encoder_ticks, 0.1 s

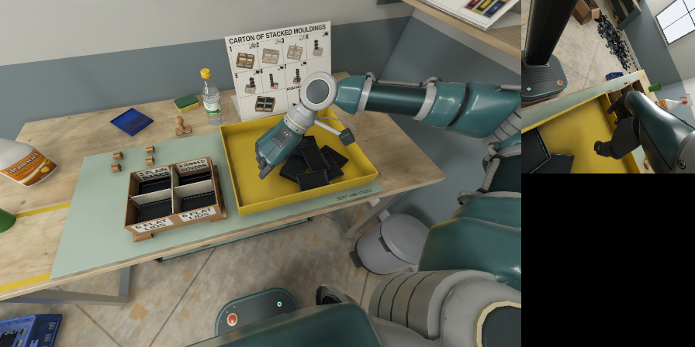R joints 97 64 -103 116 120 -61 -82, 422 -136 137, 22 6 -97, -47 88 -5, 39, tips 15 10 124, 15 83 126, 6 44 74, -9 40 66, -21 39 60. Torso joints 646. Base. Camera 122 -23 575, 55 -15 -83, -26 -97 0
3150,2780,871,3365,3413,1356,1117,39,15,10,124,15,83,126,6,44,74,-9,40,66,-21,39,60,646,0,0,2048

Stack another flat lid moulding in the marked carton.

3137,2901,881,3392,3416,1326,1027,39,15,10,124,16,83,125,6,44,74,-9,40,66,-21,39,60,648,0,0,2048
